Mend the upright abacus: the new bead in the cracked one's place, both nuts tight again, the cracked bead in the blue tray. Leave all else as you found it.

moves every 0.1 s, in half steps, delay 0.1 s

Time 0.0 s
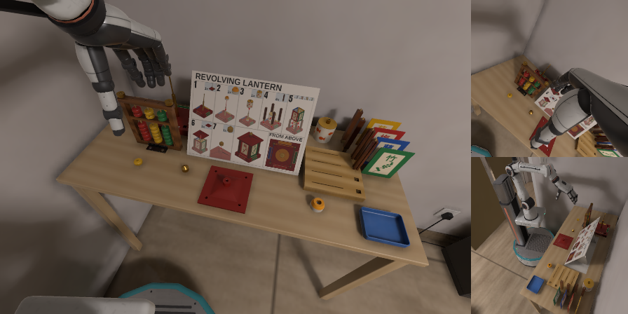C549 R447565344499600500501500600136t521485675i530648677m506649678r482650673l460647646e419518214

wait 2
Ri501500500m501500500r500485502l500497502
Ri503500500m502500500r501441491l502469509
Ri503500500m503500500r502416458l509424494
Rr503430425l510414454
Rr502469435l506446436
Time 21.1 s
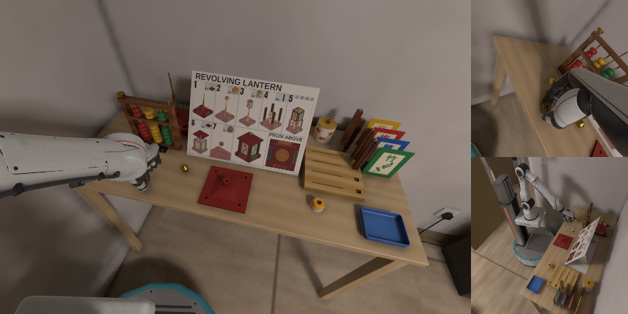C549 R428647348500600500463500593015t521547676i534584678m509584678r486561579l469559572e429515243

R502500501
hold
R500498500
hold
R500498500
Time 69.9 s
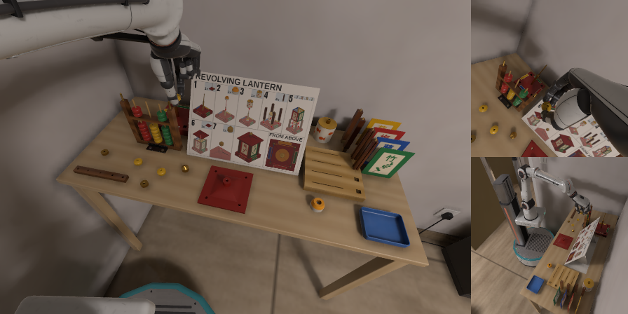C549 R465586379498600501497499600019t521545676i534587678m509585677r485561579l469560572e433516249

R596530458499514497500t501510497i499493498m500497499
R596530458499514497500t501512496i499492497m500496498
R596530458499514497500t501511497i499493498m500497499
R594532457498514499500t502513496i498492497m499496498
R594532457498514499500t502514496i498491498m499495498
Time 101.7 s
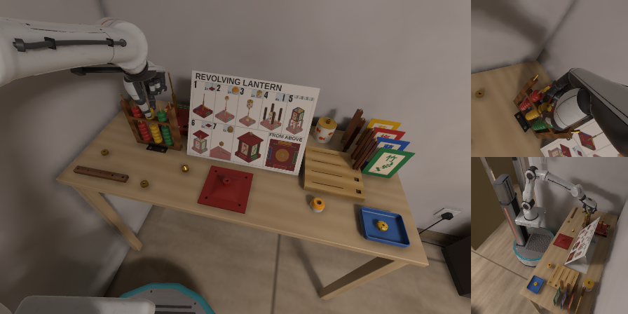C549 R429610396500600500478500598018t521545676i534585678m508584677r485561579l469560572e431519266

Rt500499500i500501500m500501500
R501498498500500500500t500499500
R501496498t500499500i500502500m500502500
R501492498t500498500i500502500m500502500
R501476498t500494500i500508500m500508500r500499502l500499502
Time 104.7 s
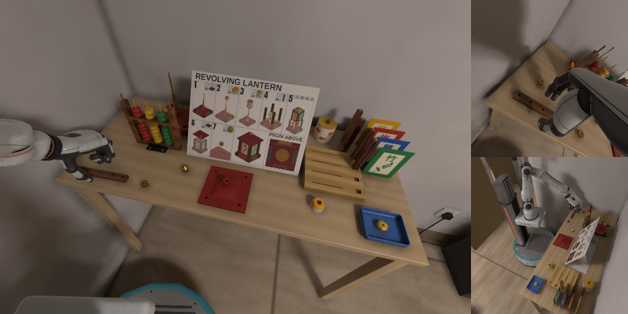C549 R388643357500600500522500598062t521524676i534608678m509608677r486557594l470556585e421516250

hold
hold
R503498499
hold
R504498501
R504498501
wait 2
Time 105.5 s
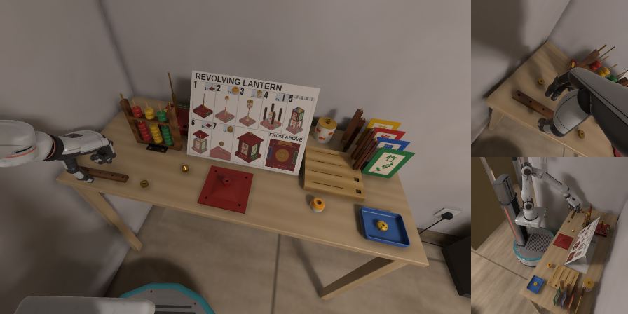C549 R388643358500600500522500598062t521524676i534608678m509608677r486557594l470556585e421516250

R501510498500498500500t500505500i500494500m500495500
R501520498t500511500i500489500m500489500
R501522498498498499500t500511500i500488500m500489500
R501516498t500510500i500488500m500489500
R501510498t500509500i500488500m500489500
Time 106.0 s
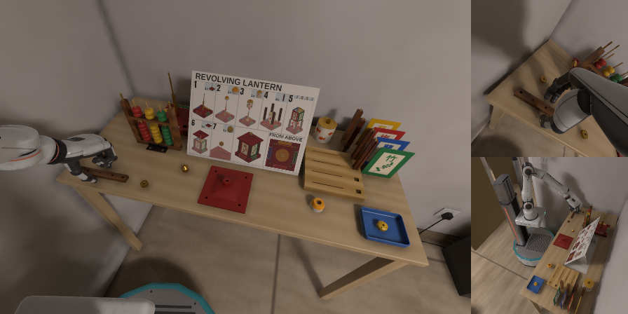C549 R388648357500600499520501598038t521536676i534594678m509596678r486557594l470556585e420516253

R501504498t500509500i500489500m500489500
Rt500509500i500494500m500495500
Rt500508500i500497499m500495500
Rt501504499i499496499m500498499r499500499l500500499
R502500501t501510496i498492497m499494497r500500496l500500496
Rt502516494i498489497m499492496l501500496
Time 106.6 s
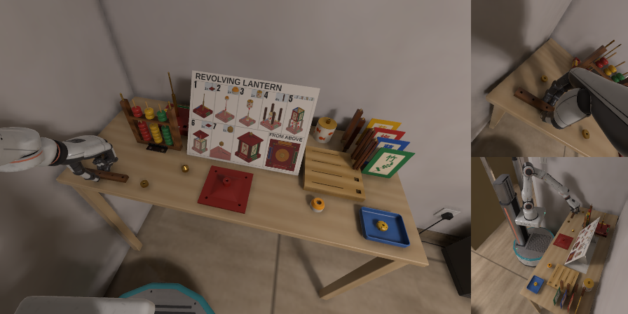C549 R388648357500600499520501598021t521544677i534585678m509586678r486557593l470556584e420516253

Ri498491497r500500496l501501496
R503496499t502518495i498490497m500492497r500500496l501501496
R501478498r500500496
R504456499r500501496l500501497
R515436507r500501496l500501497
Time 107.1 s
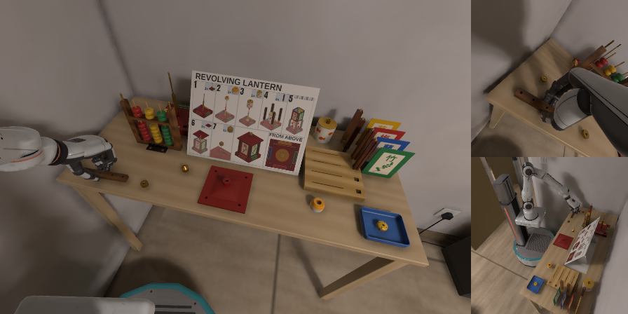C549 R388647357500600499520501598019t521544676i533584678m509585677r486557587l470557578e420516252

R531426514
R543420523500500500500r499501496l500501497
R551414530
R555412531
R555412531r500502499l500501498
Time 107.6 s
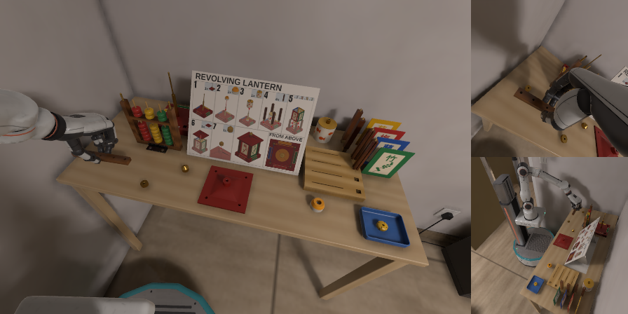C549 R397627363500600500520500598019t521544676i533584678m509585677r486558581l469559574e426515242

R555412531501502498500
R555412533
R552412534i499490497r499502499
R551412536498502499500
R553422545
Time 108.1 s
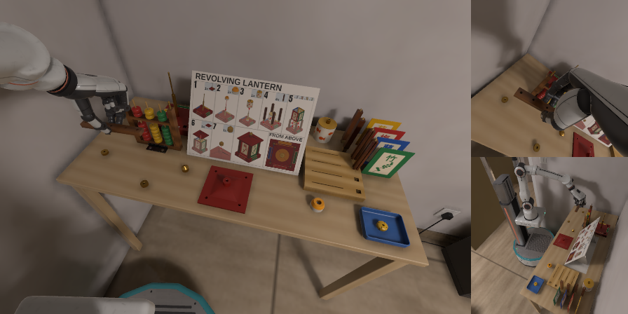C549 R412601373500600500521500598019t521544676i534584678m509585677r486560580l469560572e427514240

R552434559501502498500
R551456569
R549478575
R541498566
R529510552
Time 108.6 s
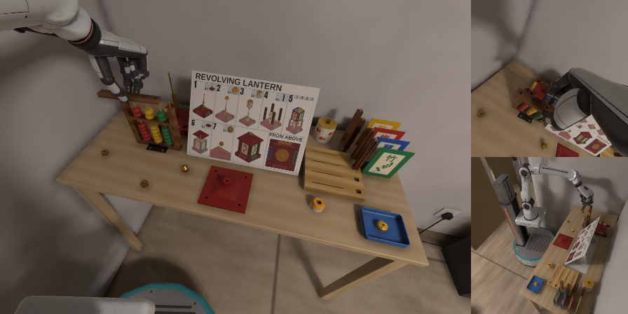C549 R426588390500600499522501598019t521544676i534584678m509585677r485561579l469560572e427517256

R518516529503502499500
R508520513
R503512503
R501504498
hold
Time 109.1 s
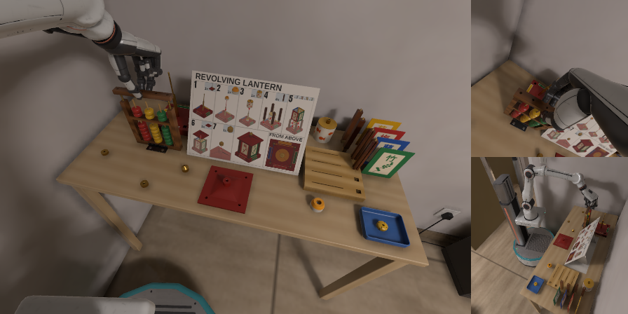C549 R429592397500600499522501597019t521544676i534584678m509585677r485561579l469560572e427518260

hold
hold
hold
R499498496
hold
R499498497
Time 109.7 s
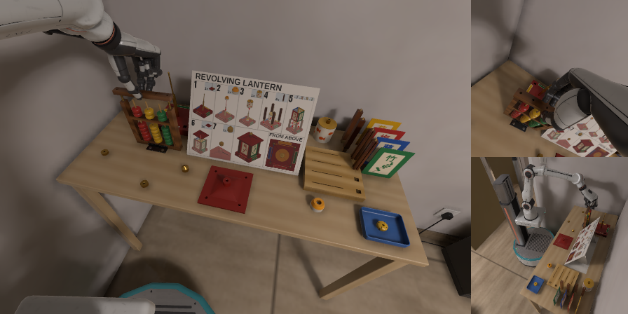C549 R429592396500600500523500597019t521544676i534584678m509585677r485561579l469560572e427517260

hold
hold
hold
R503498499500502500500
R502502501502506501500
R502504501
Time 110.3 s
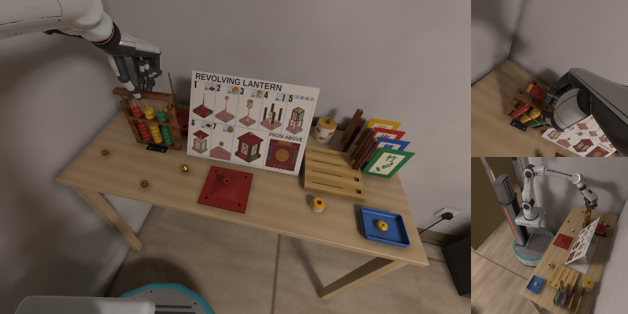C549 R429593397500600500525500597019t521544676i534584678m509585677r485561579l469560572e427518260

R501506498500502500500
R501506498
R502506501
R502504501
R499502496
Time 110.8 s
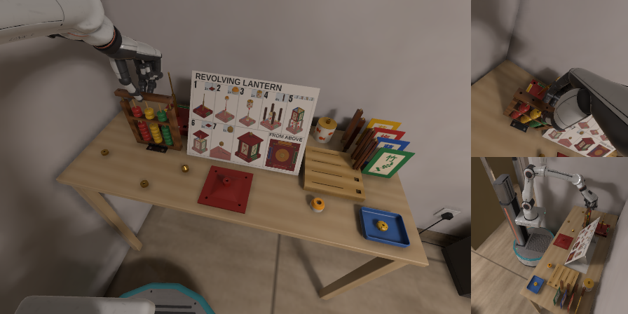C549 R429595397500600500525500597019t521544676i534584678m509585677r485561579l469560572e427518261

R498502493
R501502496
R501506498
R501508498
R501508498
